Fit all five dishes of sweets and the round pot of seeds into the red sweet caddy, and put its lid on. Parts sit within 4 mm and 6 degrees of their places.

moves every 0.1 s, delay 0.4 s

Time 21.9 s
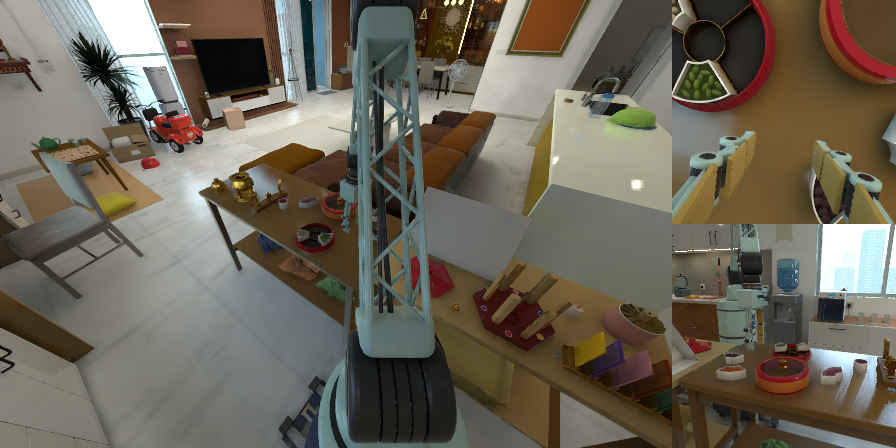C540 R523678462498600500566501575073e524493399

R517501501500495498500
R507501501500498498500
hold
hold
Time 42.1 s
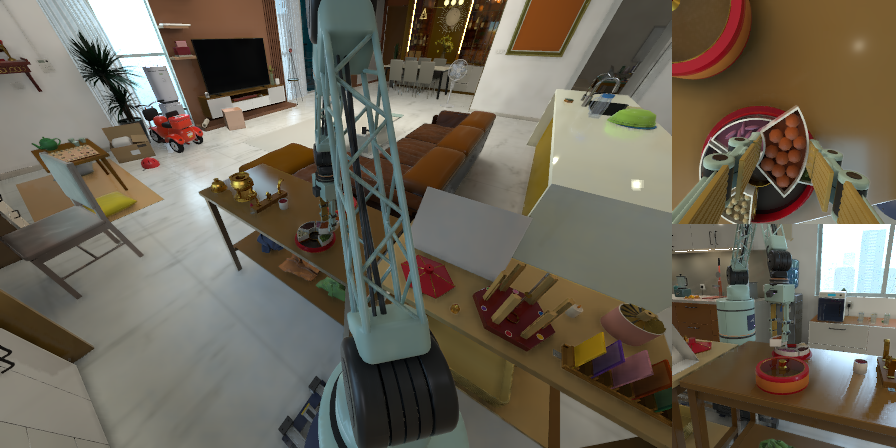C540 R489673458501600501546500411056e502490394

R477504484500526501500
R483504488499518501500
R490503494499511501500
R495501497499506501500
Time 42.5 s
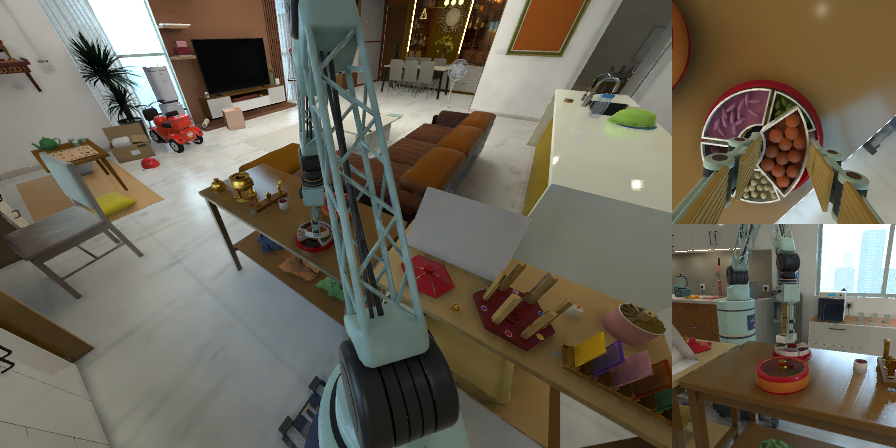C540 R477673449501600501497501400056e493488391

hold
hold
hold
R500502500
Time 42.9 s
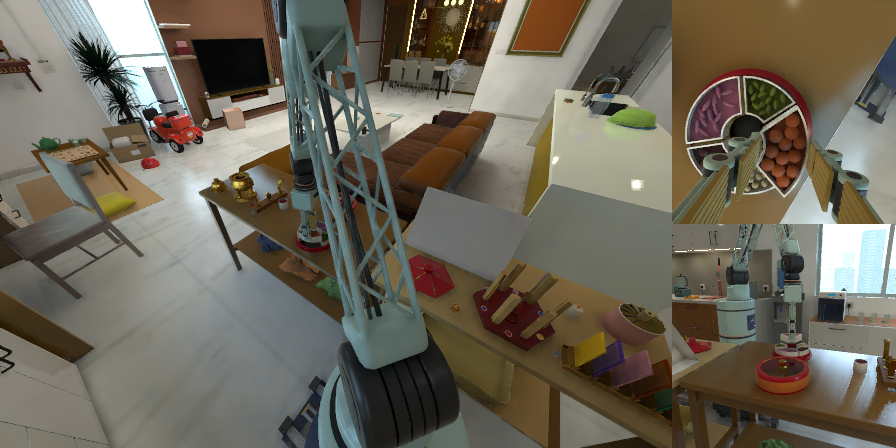C540 R470675445500600500474500404056e488488389

R500506500
R500513500
R500519500
R500521500
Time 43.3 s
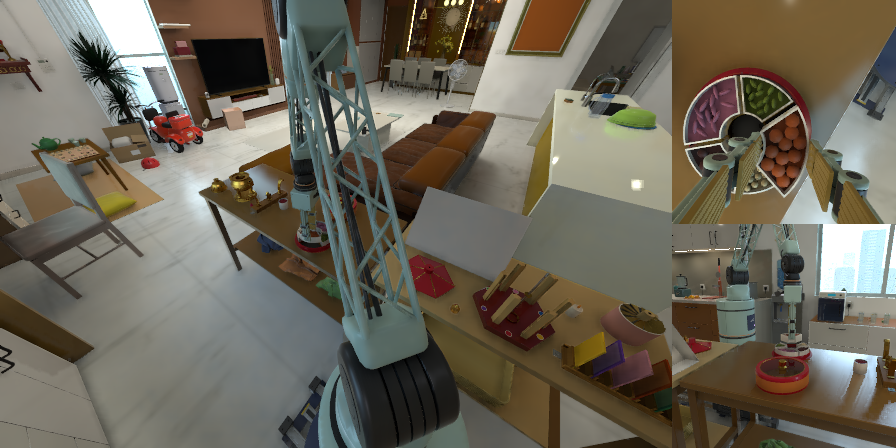C540 R470675445500600500473500404056e488488389

R500518500
R500512500
R500507500500500500517
R500504500
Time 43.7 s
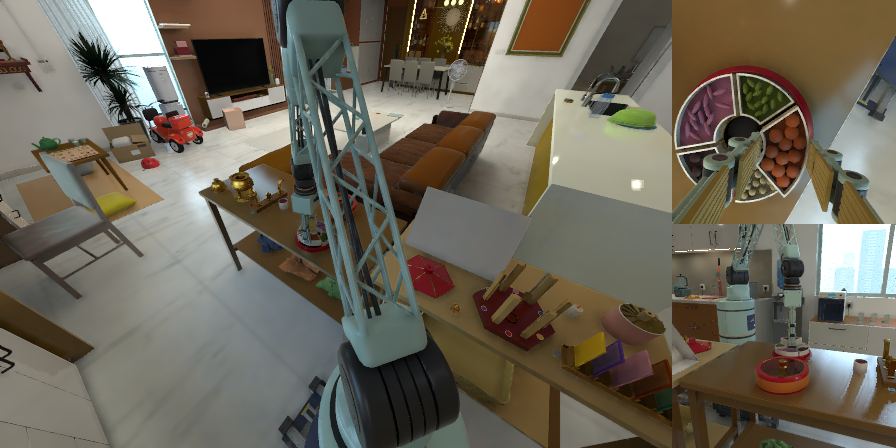C540 R470681445500600500473500404056e487491392

hold
hold
hold
hold
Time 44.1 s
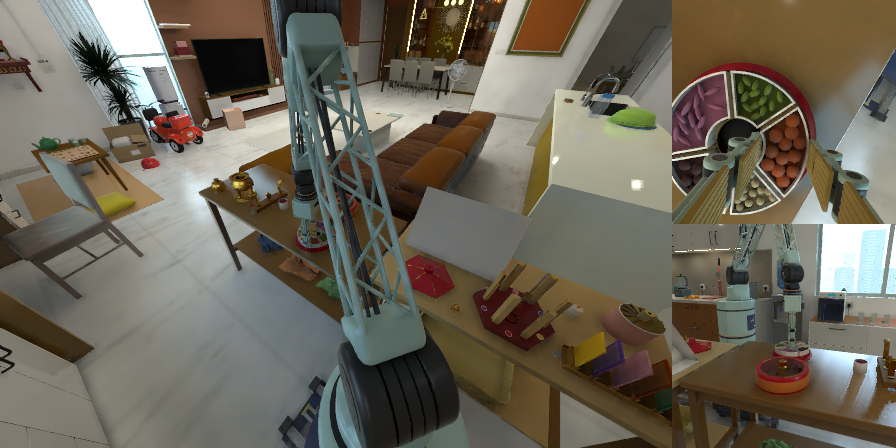C540 R470686445500600500473500404057e486495396

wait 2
R500495500
R500490501
R498481504
R494477510
R488479520
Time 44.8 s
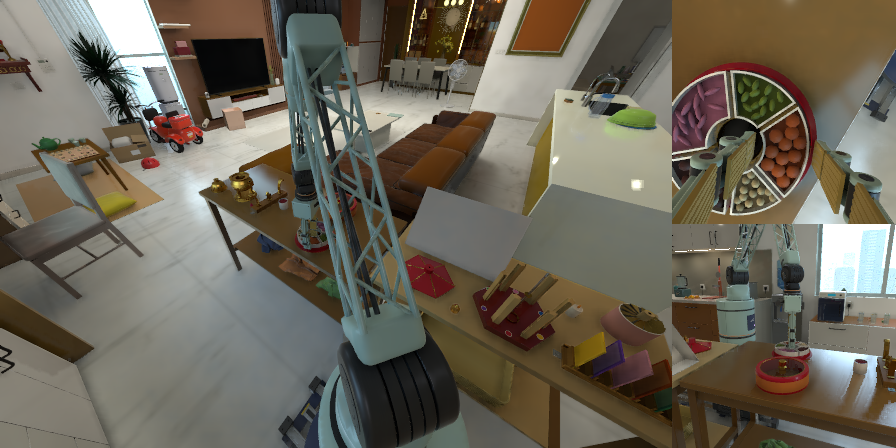C540 R470686445500600500473500404074e486496396

R482486530
R477495540
R473498546
R472501549501500500500
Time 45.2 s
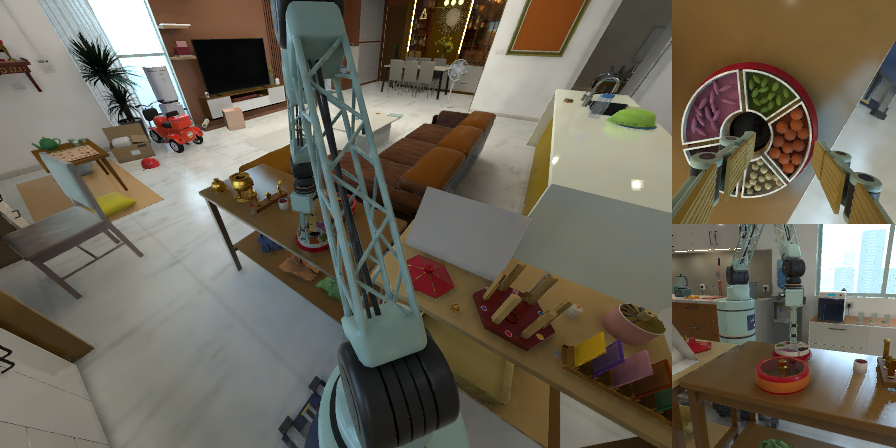C540 R469678448500600500473500404074e487492393

R471501549
R471501549
R471501550
R472502550
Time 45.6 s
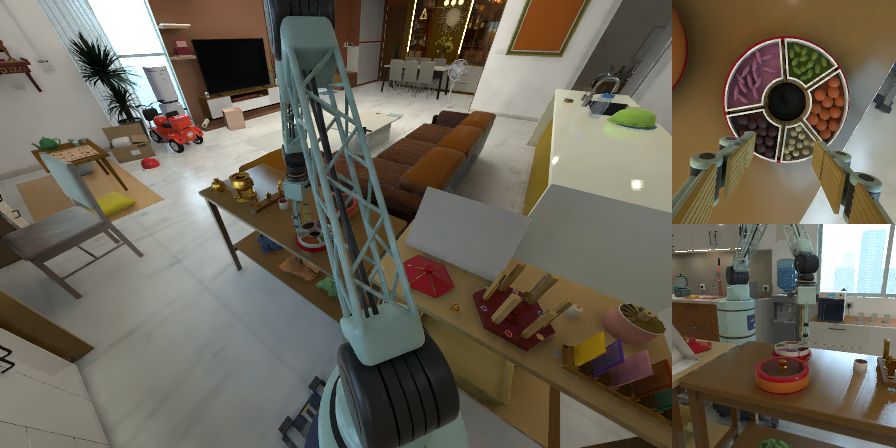C540 R459675464501600498473499404074e483497396

R471502550
R471502550
R471501549
R471502550
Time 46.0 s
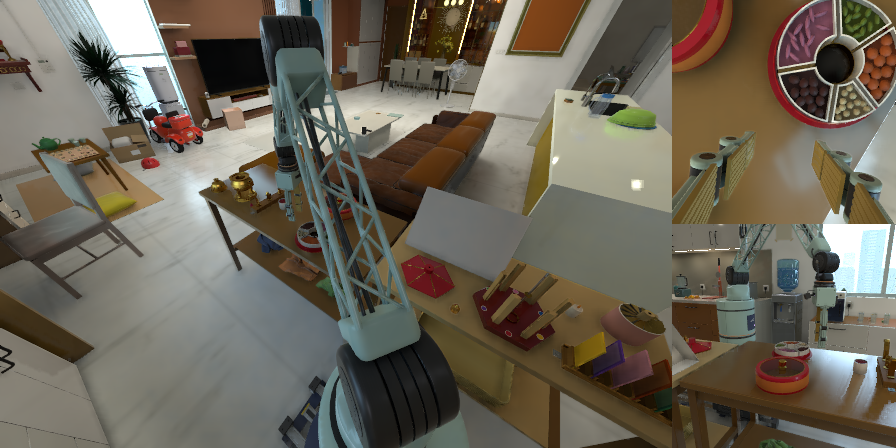C540 R447675485501600498473498404074e477509404

R472502549
R474503545
R478502538
R484502527
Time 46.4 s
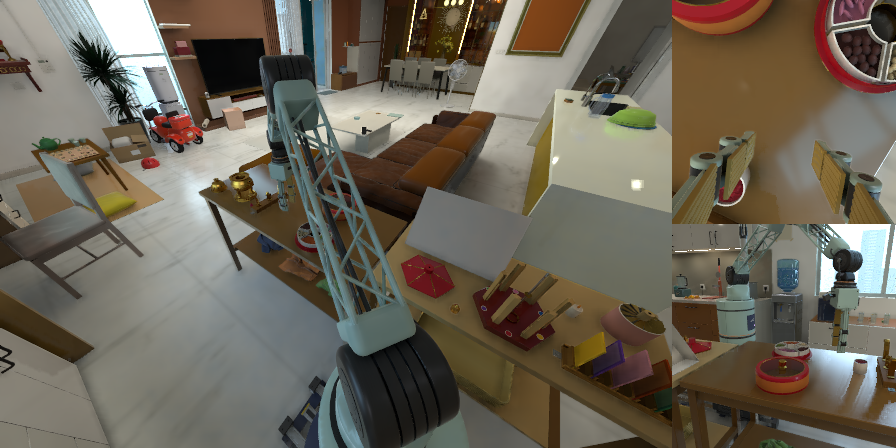C540 R435675505501600498473498404074e471525413

R491502518
R496501509
hold
hold
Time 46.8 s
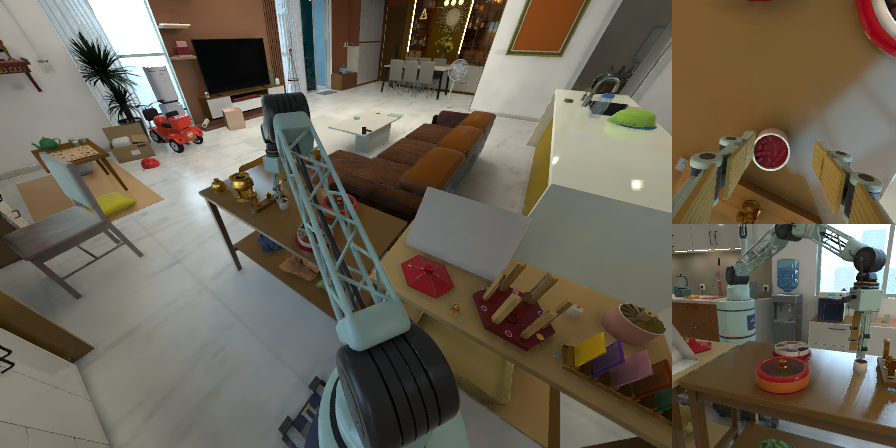C540 R425675522501600498473498404074e466546421

hold
R500505500
R500509500
R500514500
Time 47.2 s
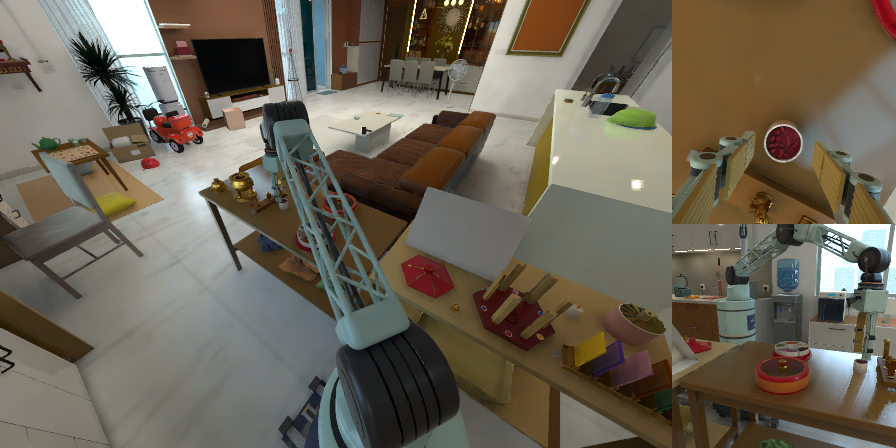C540 R423676525501600499473499404074e464552422

R500514500
R500513501
R500510501500500500473
R500506500
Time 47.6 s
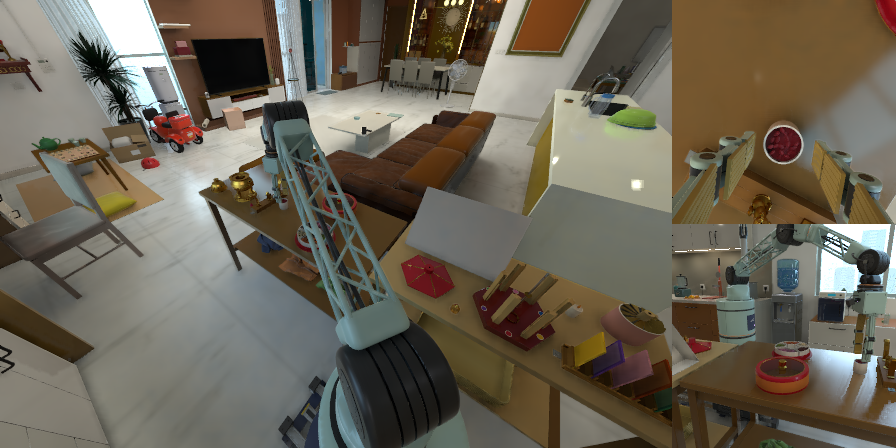C540 R423678525500600500473500404074e464552422

R500503500
R500501500
hold
hold
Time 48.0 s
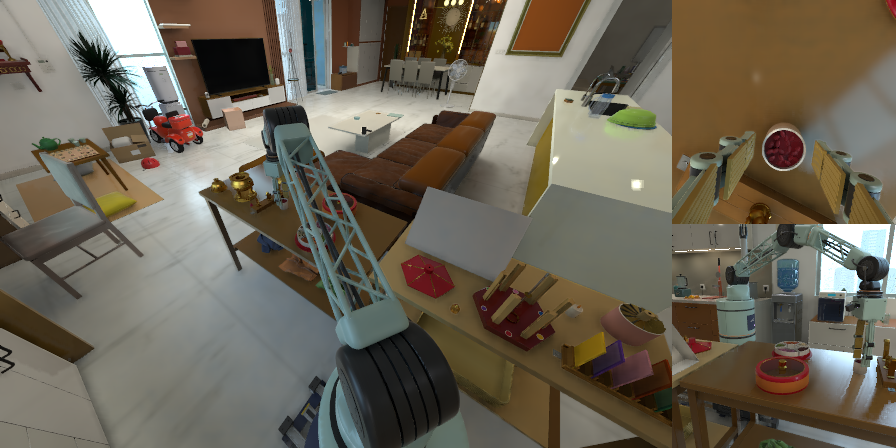C540 R423683525500600500473500404071e464555423

hold
R500501500500500500490
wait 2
R500496499
R502491497
R507480491
R513472483
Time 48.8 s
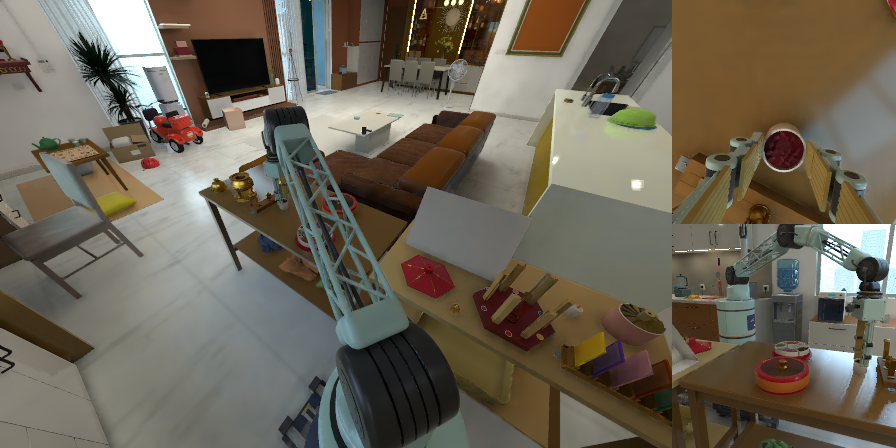C540 R423683525500600500473500404053e464556424

R521468473
R527472465
R531481459
R532489457
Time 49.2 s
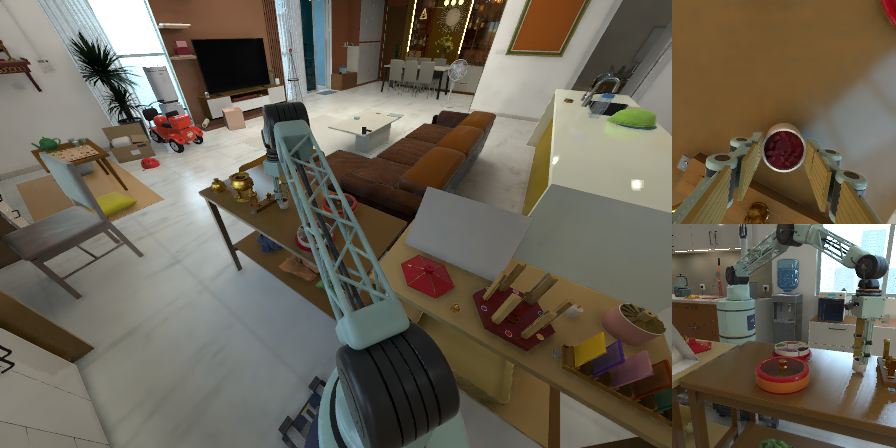C540 R424680523500600500473500404053e465551422

R533495456
R533498456
R533499456
R534500456
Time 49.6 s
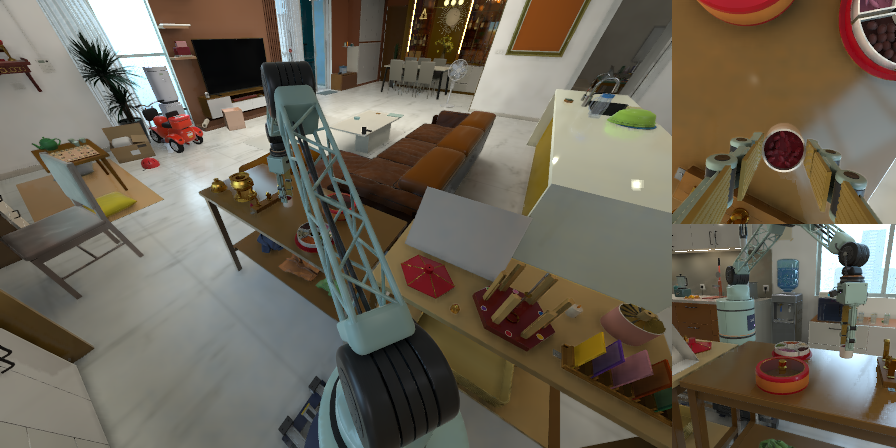C540 R434669510499600502473502404053e472526413

R533500456
R533501456
R533501456498500499500
R533502458
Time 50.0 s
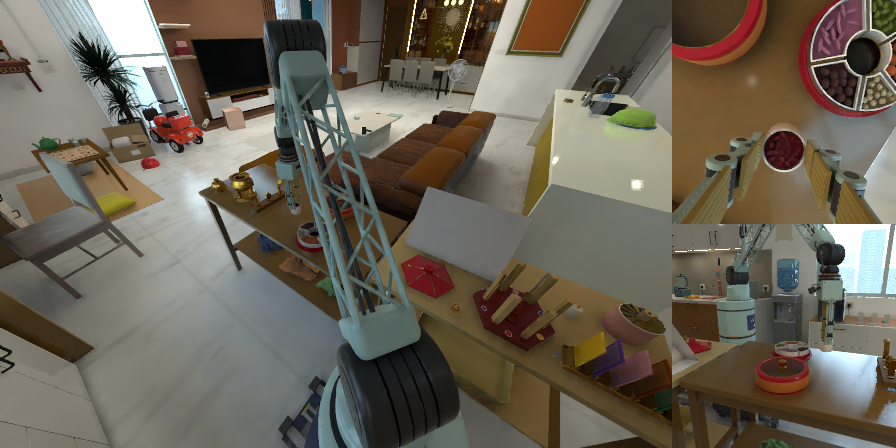C540 R448668492499600502473502404053e479508404

R529504462
R525504468
R517503478
R510501486
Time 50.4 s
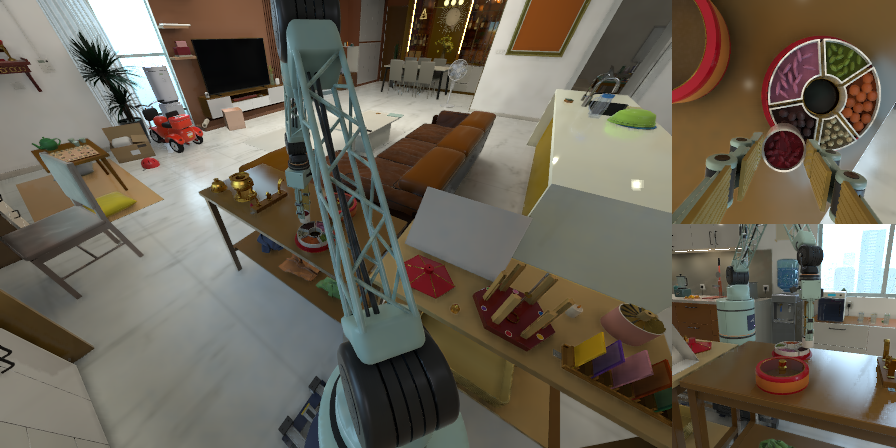C540 R462668474499600502473502404053e486496397

R504501495
hold
hold
R500500500
